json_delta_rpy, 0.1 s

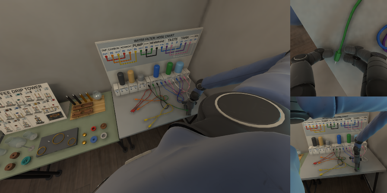R 306 -694 5, -2 -2 -100, 75 -66 0, 26, tips 0 -25 158, 15 24 160, -15 24 160. Base. Head -34 52. Camera 115 -54 904, 51 -35 -79, -57 -82 0

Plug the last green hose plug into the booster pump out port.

{"arm": {"position": {"x": -0.2, "y": 0.0, "z": -2.7}}}
